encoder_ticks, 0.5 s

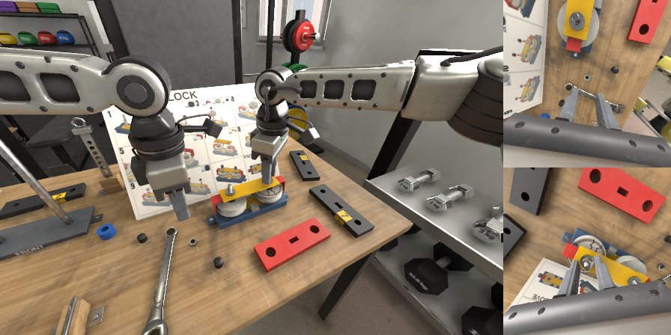R joints 108 16 -105 79 -71 84 -5, 490 -46 95, 0 0 -100, -90 43 1, 26. L joints 119 40 -105 118 111 -84 9, 363 129 122, 0 0 -100, -91 -42 0, 30. Torso joints 229. Base. Head 0 36. Camera 128 -1 379, 81 0 -58, -1 -100 0
3271,2228,859,2942,1238,3006,1993,26,3398,2505,856,3387,3311,1093,2146,30,229,0,0,2048,2044,2454

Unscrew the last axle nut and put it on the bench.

3323,2214,782,2946,1301,2956,2734,26,3398,2505,856,3387,3312,1093,2146,30,229,0,0,2048,2045,2453
